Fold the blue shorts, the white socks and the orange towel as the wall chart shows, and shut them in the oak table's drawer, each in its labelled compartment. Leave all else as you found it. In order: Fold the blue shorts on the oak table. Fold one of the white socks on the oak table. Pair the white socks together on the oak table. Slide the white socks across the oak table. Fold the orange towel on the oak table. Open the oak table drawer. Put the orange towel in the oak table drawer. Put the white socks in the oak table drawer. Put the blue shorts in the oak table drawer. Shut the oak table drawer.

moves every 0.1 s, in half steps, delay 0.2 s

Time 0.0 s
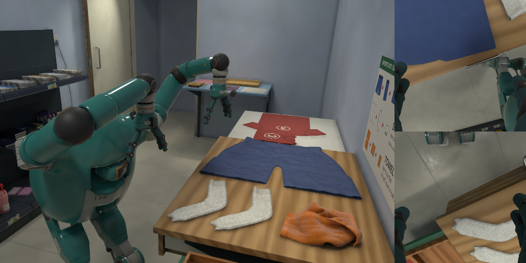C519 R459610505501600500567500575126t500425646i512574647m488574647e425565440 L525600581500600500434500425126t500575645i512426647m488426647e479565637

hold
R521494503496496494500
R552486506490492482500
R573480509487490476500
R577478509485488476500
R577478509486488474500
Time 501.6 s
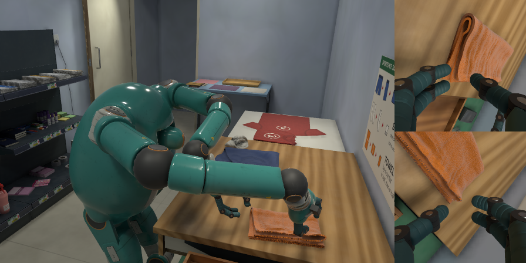C519 R579629438544574551548433556029t500477646i512522647m488522647e479576406 L535634461560579512577439516024t500521646i512480647m488480646e521574525

R491506535473482507500t500485500i500515500m500515500e523468517 L538478561501510494500t500517500i500483500m500483500
R489508534474484508500 L536480560502510495500
R488506532474484508500 L537478559502508495500
R486508531474482510500 L538478557500508496500
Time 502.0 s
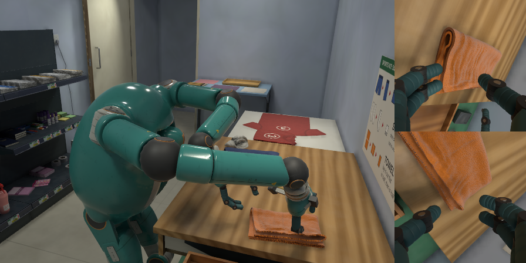C519 R577631444536583543544444570052t500464646i512534647m488534647e482572409 L541631470564577509576436511050t500534646i512467647m488467647e529571533

R490506533474482508500 L537478559500508496500
R490506533473482507500 L537478559502510496500t500501500
R488508532473482507500 L535478558502510495500e530470564
R488508532474482508500 L535478558501508494500
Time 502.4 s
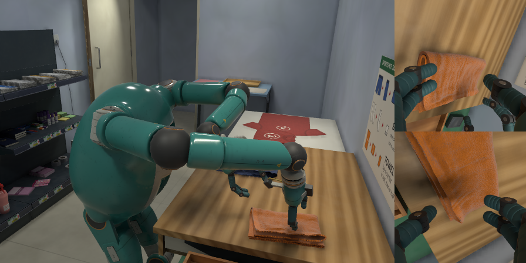C519 R574632450526592530537462585059t500461646i512538647m488537647e487567413 L549626483567574504574433506059t500539646i512463647m488462646e539566546

R488508532474484508500 L537476559501508494500
R489508534474484508500 L540478558501510494500
R490506533474482508500 L544488557501510494500
R489510530474484508500e529480537 L549498557500508491500
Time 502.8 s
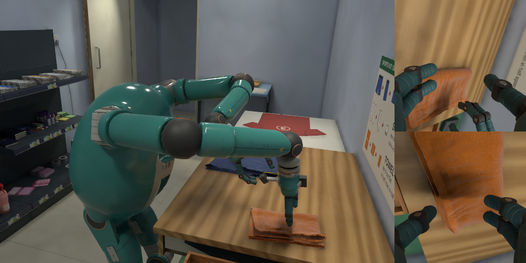C519 R572634456518597514527482594059t500461646i512538647m488537647e493564419 L557621495570571500571430500059t500539646i512463647m488462646e545560560

R492516523484490506500 L553504557500508491500
R494522513 L554504555500508491500
R495524506 L554502555498508490500
R495524506 L554502555498510490500
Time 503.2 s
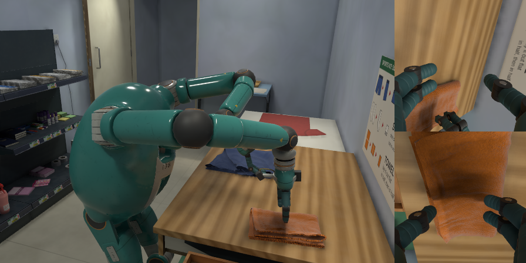C519 R570637462513599501519497598059t500461646i512538647m488537647e499561426 L568620507574567495566425496059t500539646i512463647m488462646e549559576

R497526507 L555502558498510490500
R497526507 L555502558499508488500
R497524507 L555504558500508489500e490498575
R497524507 L553502557500510491500e486498575
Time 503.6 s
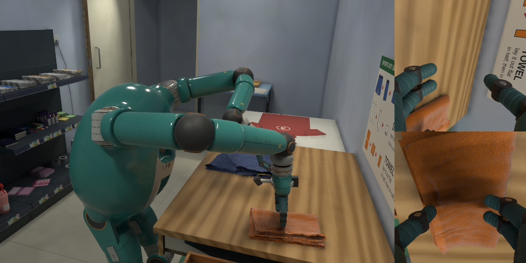C519 R569642463513599501519496598059t500461646i512538647m488537647e499563426 L580620519579561488560421493059t500539646i512463647m488462646e549559593

R498518505 L553500557498510490500e483500576
R497514501 L553506557498510490500
R501504498 L554502555498510490500
R500506500 L550502554498508490500
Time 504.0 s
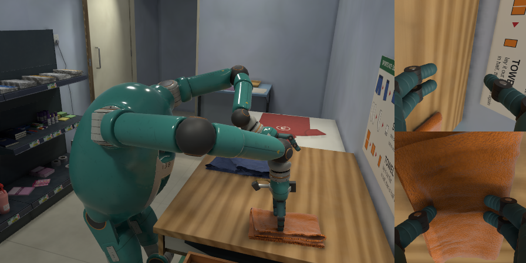C519 R568647465512599501518496598059t500461646i512538647m488537647e500565426 L592621532582555483554416489060t500539646i512463647m488462646e547559610

R500508500 L531502534
R500508500
R500508500
R500508500
